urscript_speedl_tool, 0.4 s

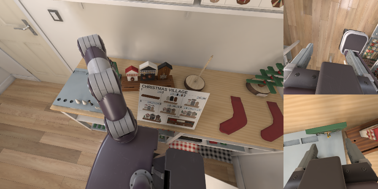R -255 669 646, 6 92 38, 99 0 -17, 79. L -433 625 -452, 0 100 0, 17 0 98, 94. Base. Head -80 59. Camera 833, 0 86 52, 100 0 0

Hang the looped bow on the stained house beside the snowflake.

speedl(in_tool([0.016, 0.000, 0.014, 0.00, 0.00, 0.00]), a=5) # right
rq_move(41) # right
speedl(in_tool([0.000, 0.000, 0.000, 0.00, 0.00, 0.00]), a=5) # left
rq_move(0) # left
set_base([0.000, 0.000, 0.000])
set_head([0.00, 0.00])
